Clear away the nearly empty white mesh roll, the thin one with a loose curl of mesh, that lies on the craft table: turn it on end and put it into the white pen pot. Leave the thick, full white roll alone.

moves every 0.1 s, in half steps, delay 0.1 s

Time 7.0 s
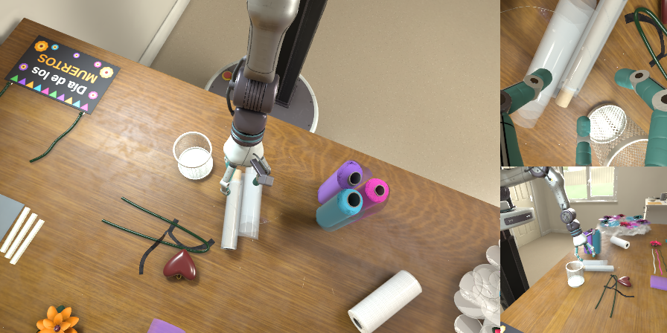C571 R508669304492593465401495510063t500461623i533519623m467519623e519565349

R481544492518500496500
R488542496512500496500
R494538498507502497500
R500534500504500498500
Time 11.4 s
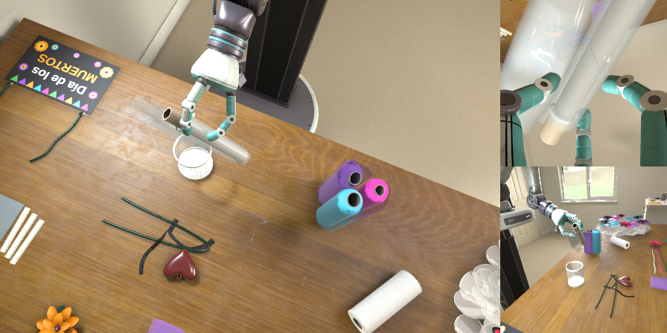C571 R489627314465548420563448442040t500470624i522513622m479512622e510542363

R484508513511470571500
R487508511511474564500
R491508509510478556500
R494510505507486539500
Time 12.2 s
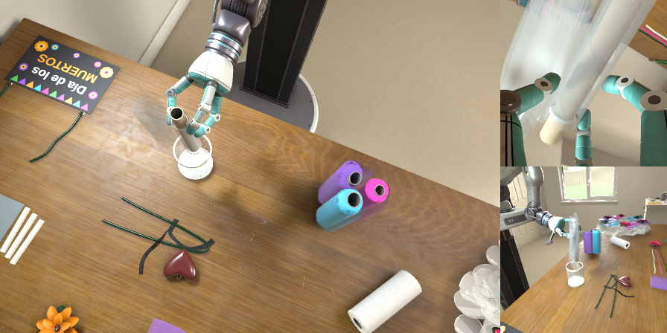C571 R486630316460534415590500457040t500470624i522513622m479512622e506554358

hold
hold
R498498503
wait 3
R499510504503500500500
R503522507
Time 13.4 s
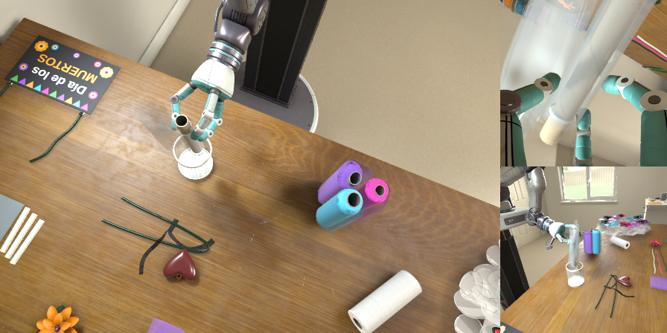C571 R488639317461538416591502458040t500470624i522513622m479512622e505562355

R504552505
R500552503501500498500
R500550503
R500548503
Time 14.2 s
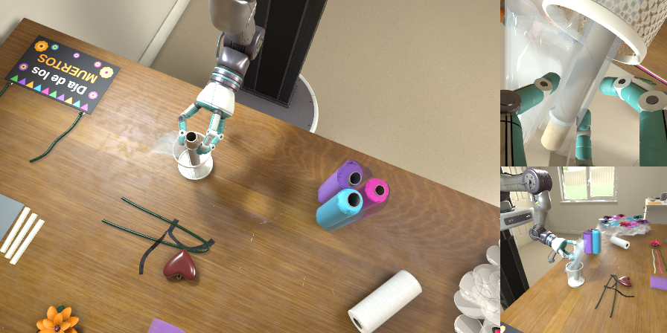C571 R488657318461538416591502459039t500469624i520511622m479512622e504580352

R499512502
hold
hold
hold
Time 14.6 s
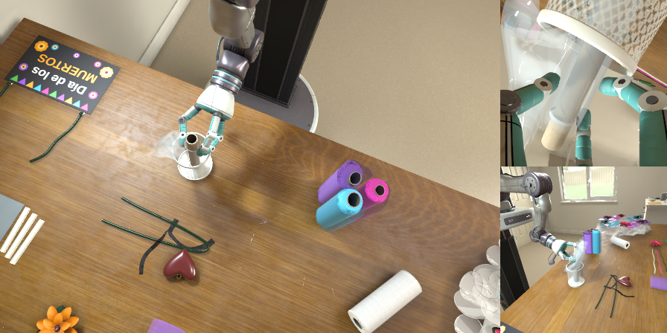C571 R488658318461538416591502459039t500469624i520511622m479512622e504581352

hold
hold
hold
hold
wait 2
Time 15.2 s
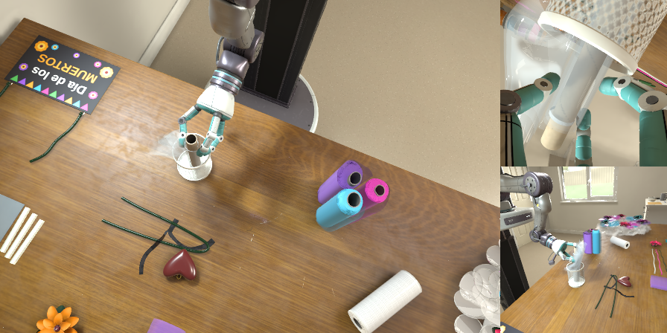C571 R488658318461539416591502459039t500469624i520511622m479512622e504581352

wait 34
R499498502
R499496502501500498500t500503499i503502501m499501500
R499494502t500495500i511506502m491505501
R500492503504500498500t500491500i514508502m488507501
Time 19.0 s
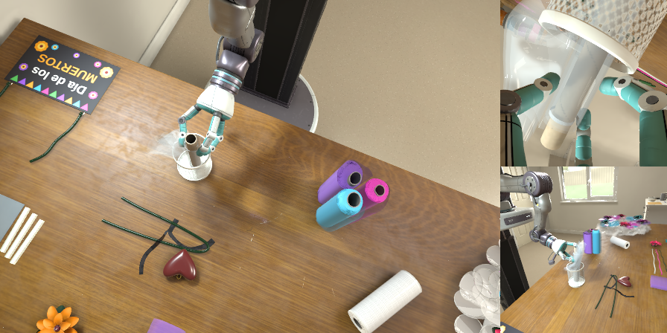C571 R488658318461539416591502459039t500469624i520512622m478512622e504581352

R501490506504500498500t500491499i513507500m488507500
R501486508505500496500t500495500i507504500m493504500
R504482512508500496500t500499500i502501500m497502500
R507476517512500494500
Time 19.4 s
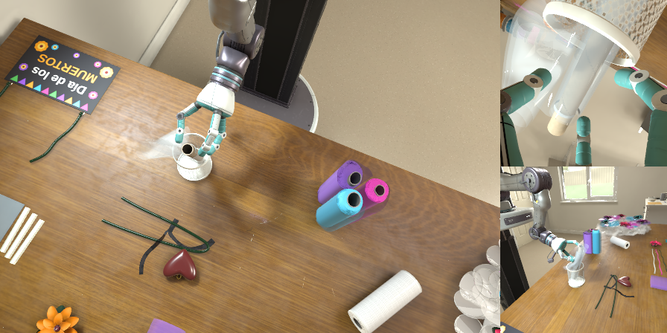C571 R489656318462542418591502459065t500460623i534520623m466520623e504577352

R510468524517500493500
R514456529523500489500
R519442533525498489500
R523430533527496490500
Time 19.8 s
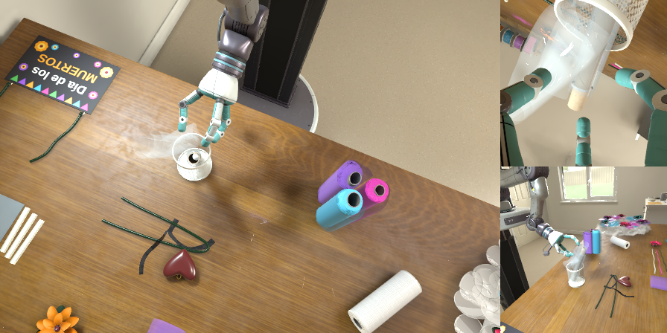C571 R491649324466556425591501459066t500460623i534520623m465520623e506558356

R526422526527496490500
R529418518525494489500
R530424509521492491500
R530436502516492494500
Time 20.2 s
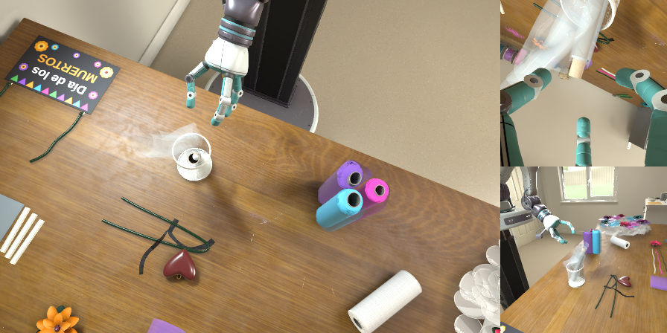C571 R496635328472570434593501462066t500460623i534520623m465520623e512538365

R524456497511492495500
R518474496507494497500
R510488497
hold
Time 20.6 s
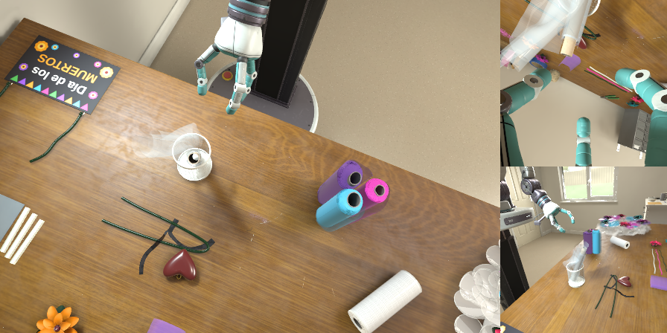C571 R502625328478576439595502468066t500460623i534520623m465520623e519526375

hold
hold
hold
hold
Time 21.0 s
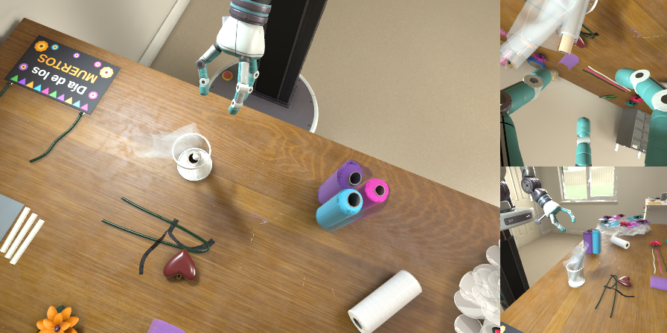C571 R503625328478576439595501468066t500460623i534520623m465520623e519526375

hold
hold
hold
hold
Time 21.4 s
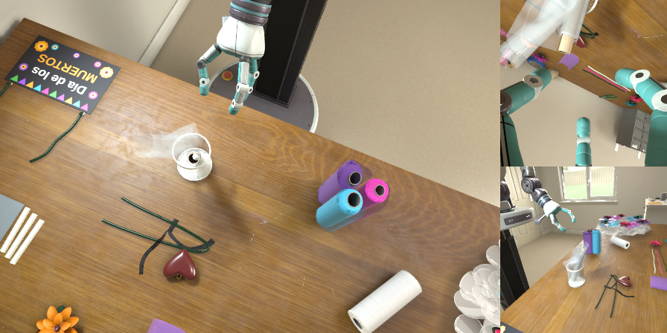C571 R503625328478576439595501468066t500460623i534520623m465520623e519526375

done
